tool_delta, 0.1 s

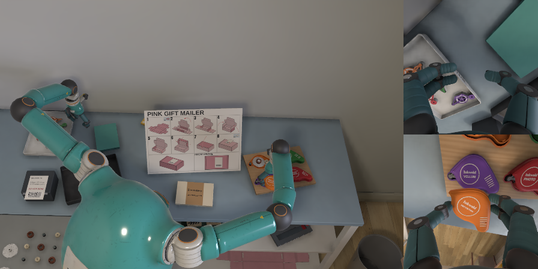R 349 1571 983, 2 100 0, 95 -2 31, 66, tips 0 -41 145, 12 39 147, -12 44 147. L -524 1586 1296, 1 100 0, 81 -1 -59, 45, tips 0 32 129, 12 -30 131, -12 -31 131. Base. Camera 1652, 2 79 62, 100 -3 0

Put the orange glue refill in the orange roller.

R500500500500500500485t500512499i500490499m500491500 L496488485500500483500t500500501i500500500m500500500 B500500500
